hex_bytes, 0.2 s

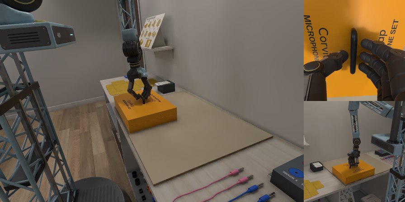R -99 362 968, 7 100 3, 93 -7 37, 24, tips 0 -26 176, 30 22 178, 0 21 178, -30 21 178. Base. Camera 1242, -3 39 92, 100 9 0

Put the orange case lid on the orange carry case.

7F780F6FC800800800C6F80079D80080085A80180085580180085D800800800800
